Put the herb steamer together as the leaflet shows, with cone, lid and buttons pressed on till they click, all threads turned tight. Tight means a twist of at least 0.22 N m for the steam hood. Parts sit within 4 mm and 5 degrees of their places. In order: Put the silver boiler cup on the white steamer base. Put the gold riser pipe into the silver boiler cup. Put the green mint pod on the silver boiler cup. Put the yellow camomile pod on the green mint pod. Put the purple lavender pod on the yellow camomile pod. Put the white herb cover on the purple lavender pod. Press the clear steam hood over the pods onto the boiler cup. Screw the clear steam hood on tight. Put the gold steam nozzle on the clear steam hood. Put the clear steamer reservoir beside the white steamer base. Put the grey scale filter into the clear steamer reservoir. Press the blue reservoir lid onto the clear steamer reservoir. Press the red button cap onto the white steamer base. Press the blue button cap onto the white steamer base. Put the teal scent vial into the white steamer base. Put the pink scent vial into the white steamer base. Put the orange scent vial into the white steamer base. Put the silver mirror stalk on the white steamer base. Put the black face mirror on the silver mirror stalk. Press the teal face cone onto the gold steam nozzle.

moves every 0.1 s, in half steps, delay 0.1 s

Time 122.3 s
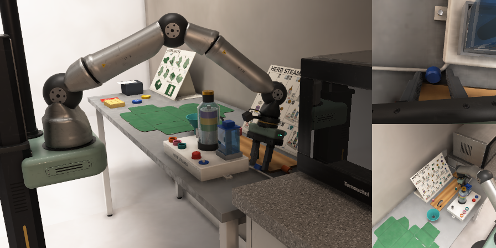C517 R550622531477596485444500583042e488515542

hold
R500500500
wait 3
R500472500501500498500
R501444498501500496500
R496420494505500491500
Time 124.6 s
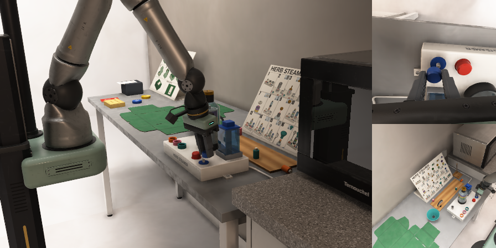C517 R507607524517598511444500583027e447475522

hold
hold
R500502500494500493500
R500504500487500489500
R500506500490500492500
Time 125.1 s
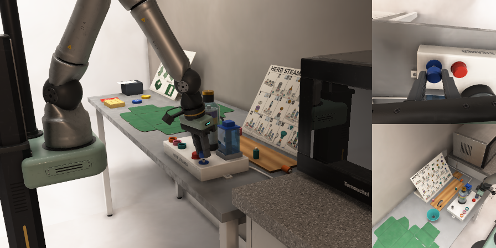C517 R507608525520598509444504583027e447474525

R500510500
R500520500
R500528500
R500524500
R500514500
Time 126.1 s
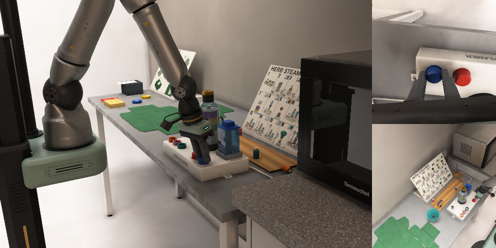C517 R507612525522597506444508582027e450476524

hold
R500500500500500500500
hold
hold
hold
R500500500500500500510
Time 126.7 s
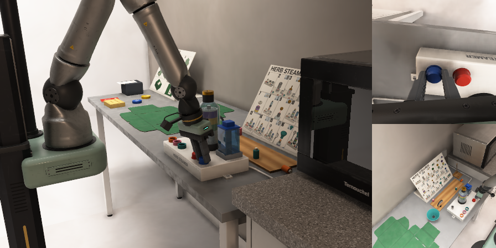C517 R507612525522597506444508582027e450476524

hold
hold
hold
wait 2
R500472500498500499500
R499442502
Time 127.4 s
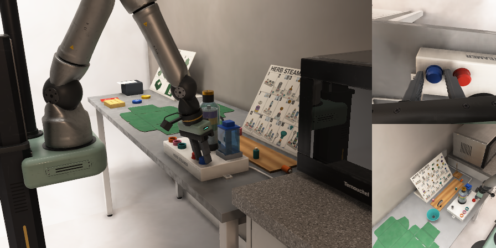C517 R507611525522597506444508582037e448475525

R501420503499504502500
R506414502500510504500
R514416508500512506500
R523426513498512506500
R537440521498512506500
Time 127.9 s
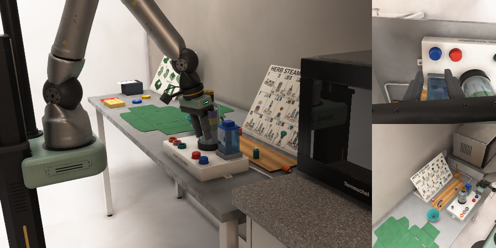C517 R509589526520598503450507586037e434467533

R549450530500514506500
R565466538500516506500
R575480544499518508500
R580492548499520508500
R581500551502520507500
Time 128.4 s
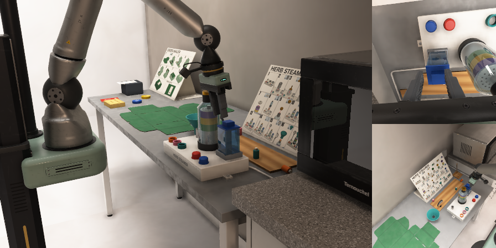C517 R526579536513599500463505593037e445472538

R580508548502518507500
R575514544502518507500
R566526541500516506500
R555538534500514504500
R543556527500514504500
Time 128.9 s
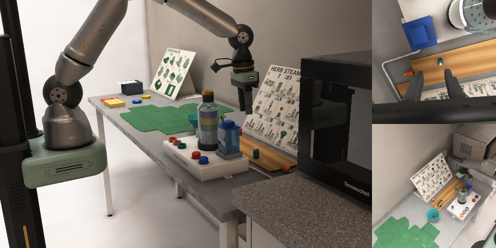C517 R546583548506600499479502598037e464484544

R533572519502514505500
R521584512502512505500
R510586506500512504500
R503572503501508503500
R499556502502504501500
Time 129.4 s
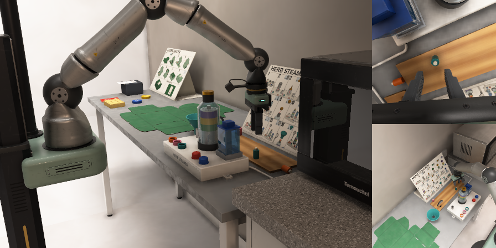C517 R552604552500600499491501600037e477498547

R498530499
hold
hold
hold
R500524500500500500497
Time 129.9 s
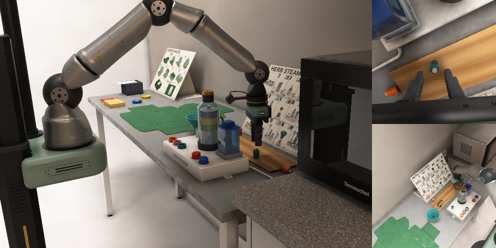C517 R552609552500600500492500600037e478499547

R499546502
R499548502
R499534502
R500518500
hold
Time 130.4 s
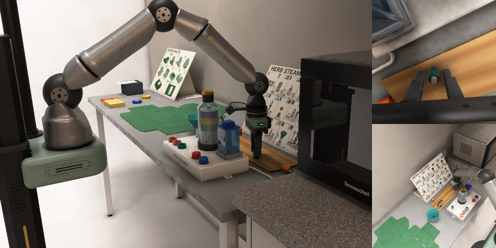C517 R552619552500600500492500600034e481504547

R500500500
hold
R500500500500500500475
hold
hold
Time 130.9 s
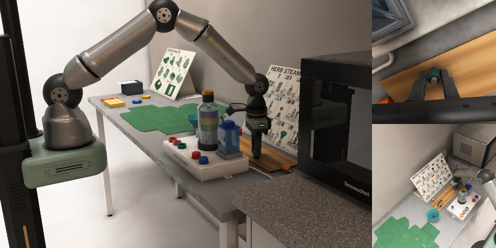C517 R552619552500600500492500600019e481504547

hold
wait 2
R500470500
R500438500
R500412500
R500402500
